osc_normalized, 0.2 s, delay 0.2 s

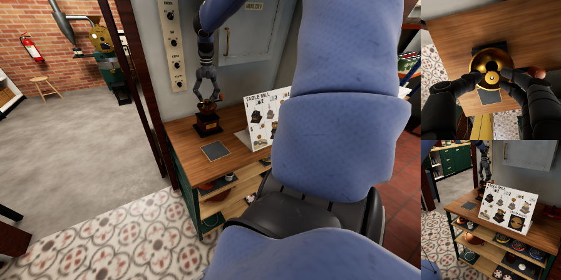R 679 -622 222, 1 0 -100, -56 -83 -1, 38, tips 0 -31 177, 15 29 178, -15 30 178. Base. Head -46 40. Camera 114 -69 577, 53 -55 -65, -72 -70 0

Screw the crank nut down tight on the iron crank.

[-0.012, -0.008, 0.001, -0.007, -0.005, 0.556, 0.51, 0.000, 0.000, 0.000, 0.000, 0.000, 0.000, 0.000, 0.000, 0.000, 0.000, 0.000, 0.000, 0.000, 0.000]
